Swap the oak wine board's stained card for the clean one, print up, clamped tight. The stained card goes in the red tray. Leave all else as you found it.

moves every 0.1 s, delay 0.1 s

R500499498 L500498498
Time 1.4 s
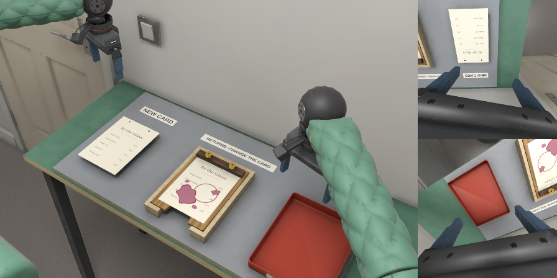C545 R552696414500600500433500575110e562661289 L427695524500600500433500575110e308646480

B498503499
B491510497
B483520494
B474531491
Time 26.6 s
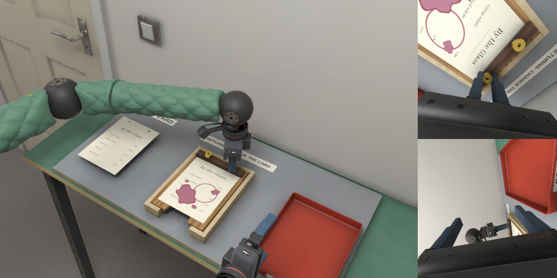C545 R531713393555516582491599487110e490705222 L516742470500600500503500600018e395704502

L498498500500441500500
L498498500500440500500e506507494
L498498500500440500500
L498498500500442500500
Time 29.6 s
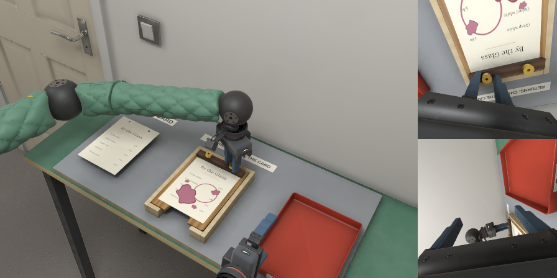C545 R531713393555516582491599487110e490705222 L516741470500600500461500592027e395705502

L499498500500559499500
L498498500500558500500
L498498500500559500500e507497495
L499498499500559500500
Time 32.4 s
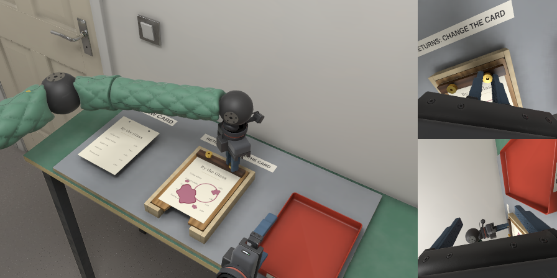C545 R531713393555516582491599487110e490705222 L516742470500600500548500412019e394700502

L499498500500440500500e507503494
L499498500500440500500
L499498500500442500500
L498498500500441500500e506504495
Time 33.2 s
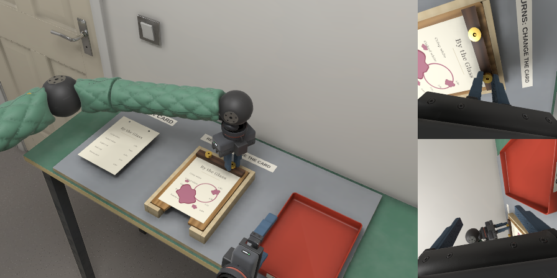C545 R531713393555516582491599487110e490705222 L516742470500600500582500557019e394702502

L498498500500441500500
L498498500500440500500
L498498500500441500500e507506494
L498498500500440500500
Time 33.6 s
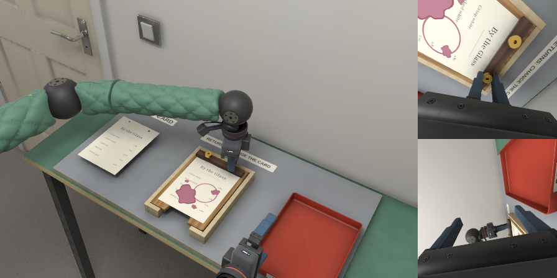C545 R531713393555516582491599487110e490705222 L516742470500600500513500599019e394704502

L498498500500441500500
L498498500500441500500e506506494
L498498500500441500500
L498498500500441500500
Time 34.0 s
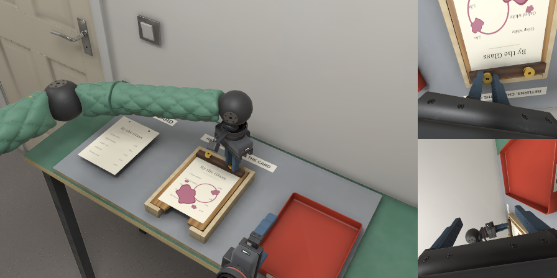C545 R531713393555516582491599487110e490705222 L516741470500600500436500576019e394705502

L499498500500440500500e508507493
L499498500500442500500
L499498500500440500500
L498498500500441500500e508507493
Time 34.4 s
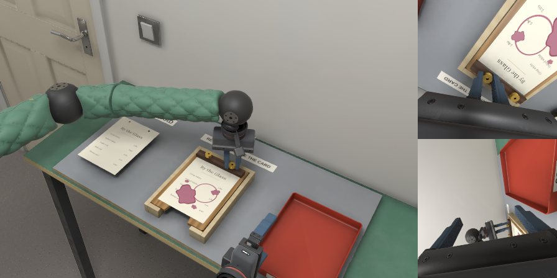C545 R531713393555516582491599487110e490705222 L516741470500600500401500513019e395708501

L498498500500443500500
L498498501500453500500
L498498500500467500510e506504494
L499498500500482500508
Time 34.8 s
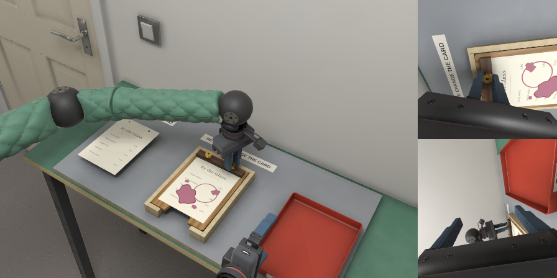C545 R531713393555516582491599487110e490705222 L516741470500600500423500436019e395710500

hold
L499498500500499500500
hold
hold
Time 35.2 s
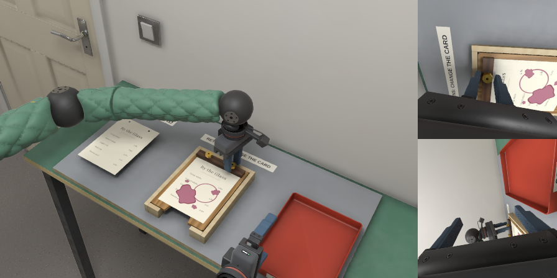C545 R531713393555516582491599487110e490705222 L516741470500600500431500428029e395710500

hold
hold
hold
L498498500500511500500
L498498500500524500500
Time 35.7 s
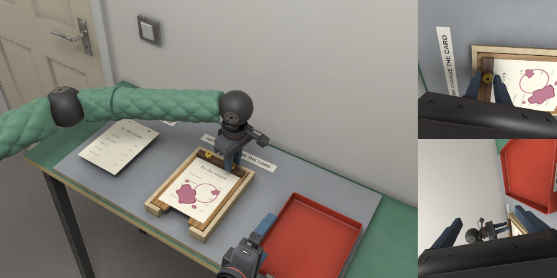C545 R531713393555516582491599487110e490705222 L516741470500600500430500429027e395710500

L498498500500540500500
L498499500499551500500e504495497
L498499500499558500500
L499498501500560500500
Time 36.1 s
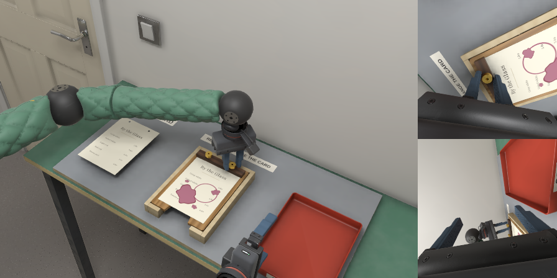C545 R531713393555516582491599487110e490705222 L516741470500600500405500470027e395709501

L499498500500559499500e506496496
L499498500500560499500
L498498500500559500500
L498499500500559500500e505496496
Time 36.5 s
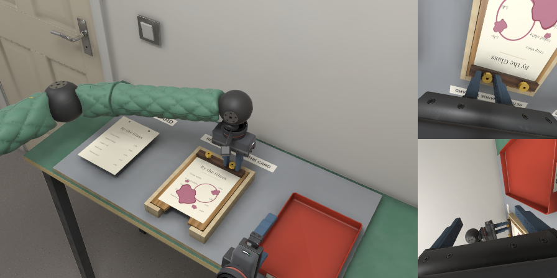C545 R531713393555516582491599487110e490705222 L516741470500600500420500560027e395706501

L499498500500559500500
L498498501500559500500
L498498499500560500500e507497495
L499498500500558500500
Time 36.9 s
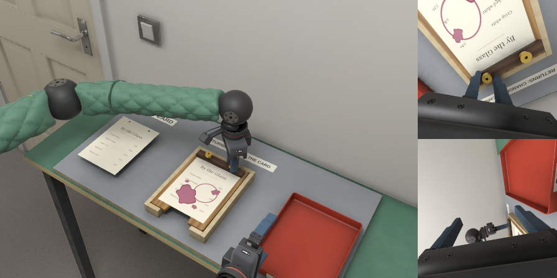C545 R531713393555516582491599487110e490705222 L516741470500600500481500598027e394704502

L499498500500559500500
L499499500500559500500e506497495
L498499500500560500500
L498497500500559500500
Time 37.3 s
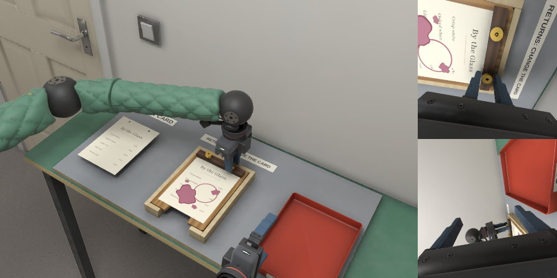C545 R531713393555516582491599487110e490705222 L516742470500600500560500580027e394702502

L498499500500560500500
L499498500500559499500e505499496
L499499500500560500500
L498498500500559500500e507496495
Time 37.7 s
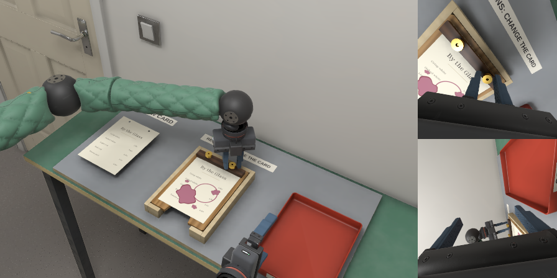C545 R531713393555516582491599487110e490705222 L516741470500600500600500500027e394701502

L498498499500560500500
L498497500500560499500
L499499500500559500500e505501495
L499499501500557500500
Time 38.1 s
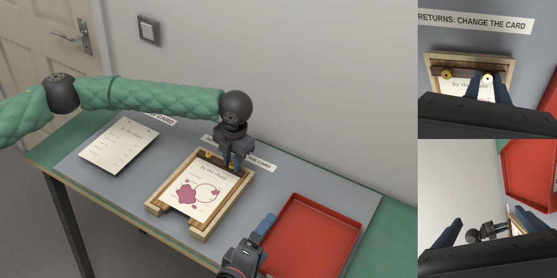C545 R531713393555516582491599487110e490705222 L516741470500600500567500426027e394700502

L499498500500548500500
L498499500500533500500
L498498500500518500500
hold
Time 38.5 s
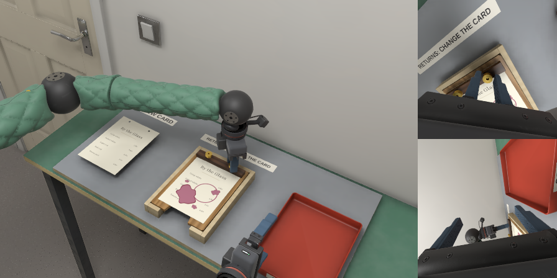C545 R531713393555516582491599487110e490705222 L516741470500600500516500401027e394699502

L499498500499501500500
L499499500500500500473
hold
L498498500500500499500
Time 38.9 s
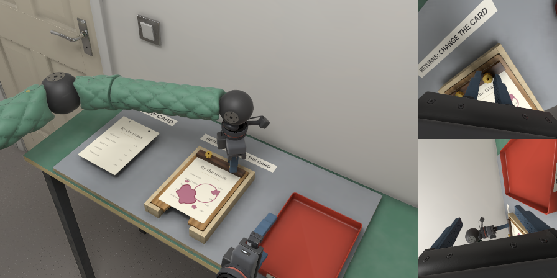C545 R531713393555516582491599487110e490705222 L516741470499600500511500401027e394699502

L498498500
L498498500500498500500
L499498500500489500500e507501494
L499498500500477500500
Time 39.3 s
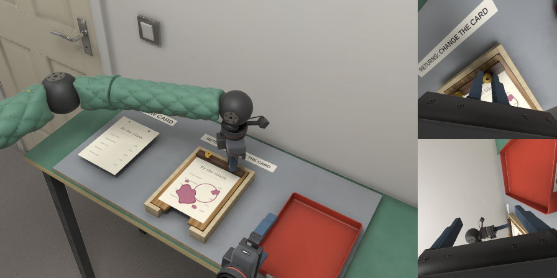C545 R531713393555516582491599487110e490705222 L516741470500600500511500401018e394699502

L499498500500461500500e505501495
L498498500500448500500
L498498500500443500500
L498498500500441500500e505506495
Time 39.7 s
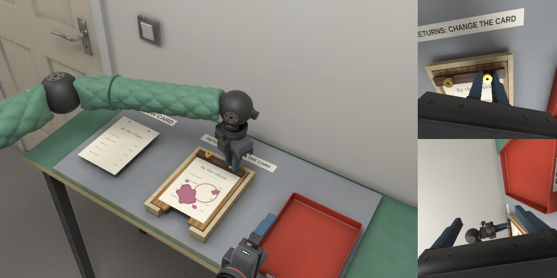C545 R531713393555516582491599487110e490705222 L516741470500600500566500425018e394699502

L498498500500442500500
L498498500500440500500
L499498500500440500500e507504494
L499498500500441500500
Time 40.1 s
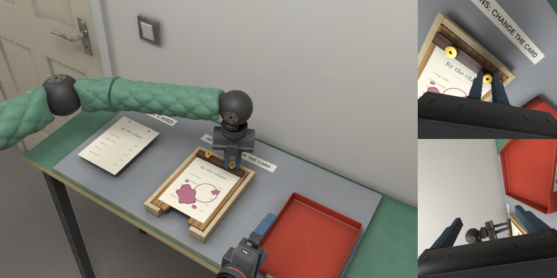C545 R531713393555516582491599487110e490705222 L516741470500600500600500498018e394701502

L499498500500441500500
L499498500500441500500e507505494
L498498500500441500500
L498498500500440500500
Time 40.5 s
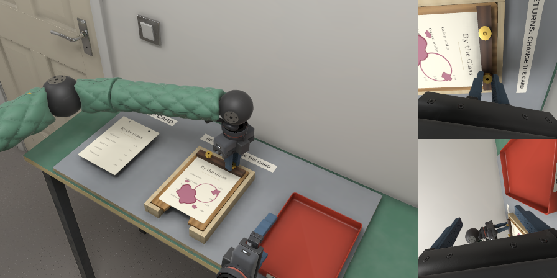C545 R531713393555516582491599487110e490705222 L517741470500600500569500572018e394702502

L498498500500440500500e507506494
L498498500500442500500
L498498500500441500500
L499498500500440500500e506506494
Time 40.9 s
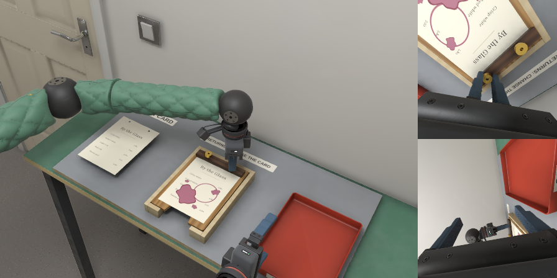C545 R531713393555516582491599487110e490705222 L516741470500600500492500600018e394703502

L499498500500441500500
L498498500500441500500
L498498500500441500500e507506494
L498498500500440500500
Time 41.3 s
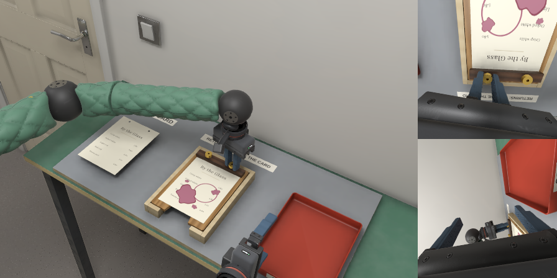C545 R531713393555516582491599487110e490705222 L516741470500600500421500561018e394706502

L498498500500440500500
L499498500500442500500
L499498500500441500500e507507493
L498498500500442500500
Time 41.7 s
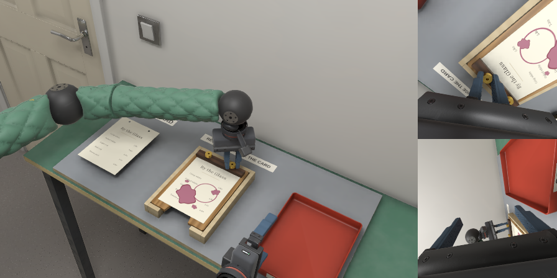C545 R531713393555516582491599487110e490705222 L516741470500600500401500483018e395708501

L498498500500452500500
L498498500500466500510e507503494
L499498500500482500509
hold
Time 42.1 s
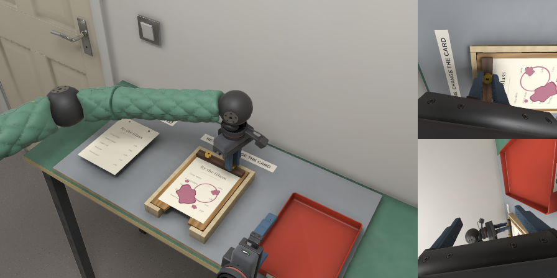C545 R531713393555516582491599487110e490705222 L516741470500600500429500430018e395710501

L498498500500499500500
hold
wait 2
L499498500500511500500
L499498500500524500500
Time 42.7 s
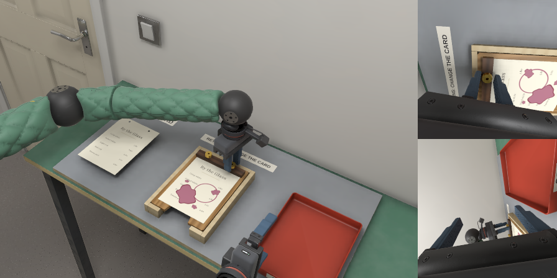C545 R531713393555516582491599487110e490705222 L516741470500600500431500428027e395710501

L499498500500540500500
L498499500500552500500e506496496
L498499500500558500500
L498498501500558500500
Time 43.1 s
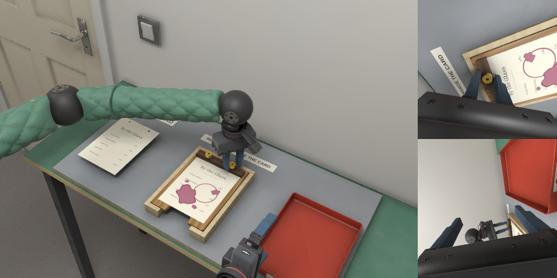C545 R531713393555516582491599487110e490705222 L516741470500600500404500471027e395708501

L499498501499560500500e505495496
L499498500499560500500
L499498500500560500500
L498499499500560500500e504498496
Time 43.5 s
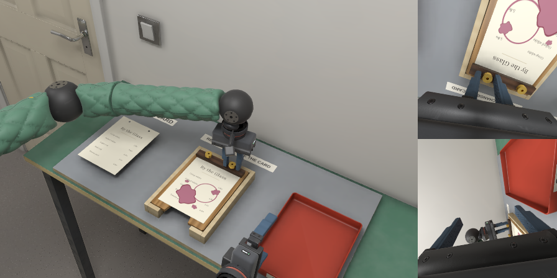C545 R531713393555516582491599487110e490704222 L516741470500600500409500541027e395706501

L498498500500560500500
L498498500500560500500e505496496
L499498500500560500500
L499498500500560500500
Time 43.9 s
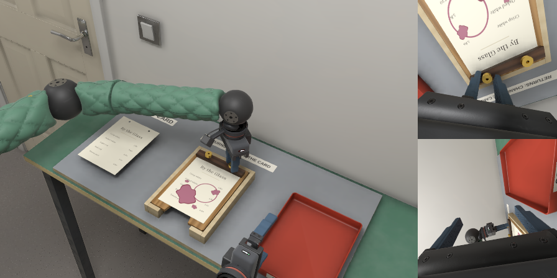C545 R531713393555516582491599487110e490705222 L516741470500600500480500598027e395704502

L499498500500559500500e506498495
L498498500500559499500
L498498500500559499500e506498496
L498499500500560500500
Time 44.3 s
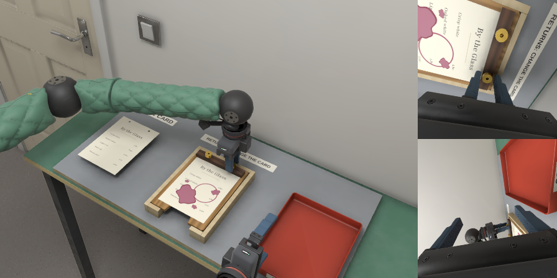C545 R531713393555516582491599487110e490705222 L516741470500600500551500586027e394702502

L499499500500559500500e506497495
L499499500500560500500
L499498500500559500500
L498497500500559500500e506500495
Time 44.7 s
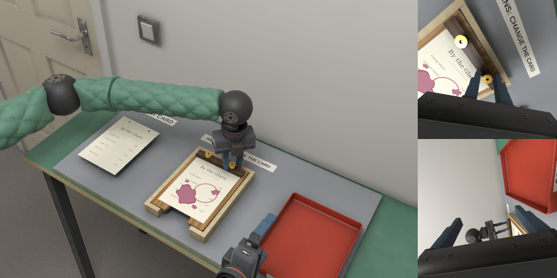C545 R531713393555516582491599487110e490705222 L516741470500600500600500510027e394701502

L498498500500558500500
L498498500500559500500e506499495
L499499500500560500500
L499498500500557499500e505498496
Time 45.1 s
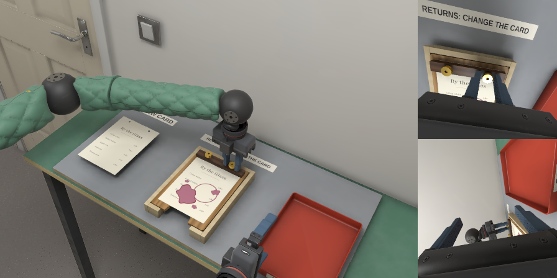C545 R531713393555516582491599487110e490705222 L516741470499600500574500432027e394700502

L499499500500547499500
L498498500500533500500
L498499500500519500500
hold
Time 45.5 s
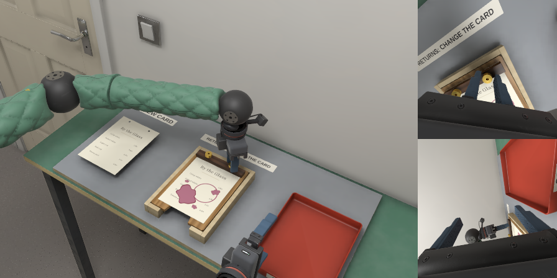C545 R531713393555516582491599487110e490704222 L516741470500600500521500402027e394699502

hold
L498498500500500500473
hold
hold
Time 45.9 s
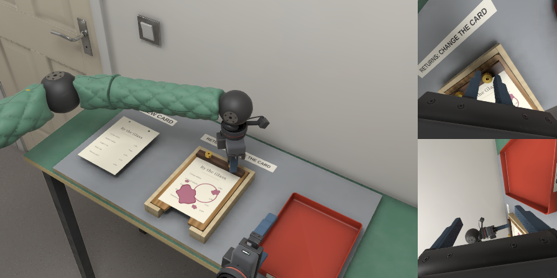C545 R531713393555516582491599487110e490704222 L516741470500600500510500400027e394699502

hold
L499498500500498500500
L499498500500488500500
L499498500500476500500
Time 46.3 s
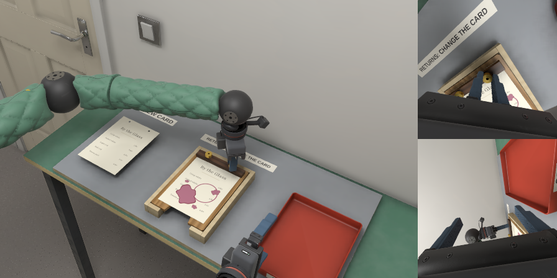C545 R531713393555516582491599487110e490704222 L516741470500600500512500401018e394699502

L499498500499461500500e505504495
L498498500499449500500
L498498500500443500500e505505495
L498498500500441500500
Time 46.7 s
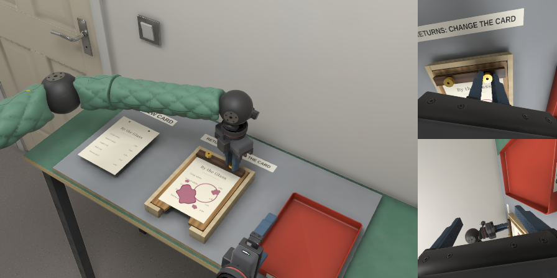C545 R531713393555516582491599487110e490704222 L516741470500600500565500424018e394699502

L499498500500440500500e507504494
L499498500500441500500
L499498500500440500500
L499498500500441500500e507505494
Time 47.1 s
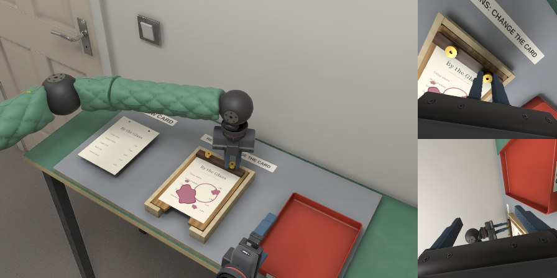C545 R531713393555516582491599487110e490705222 L516741470500600500600500498018e394700502

L498498500500441500500
L498498500500441500500
L498498500500441500500e507506494
L498498500500441500500
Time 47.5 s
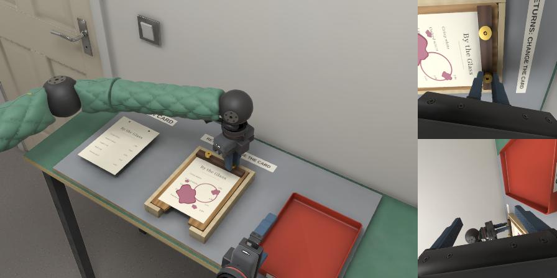C545 R531713393555516582491599487110e490705222 L516741470500600500569500572018e394702502

L498498500500440500500e507505494
L498499500500441500500
L499498500500442500500e506506494
L499498500500440500500
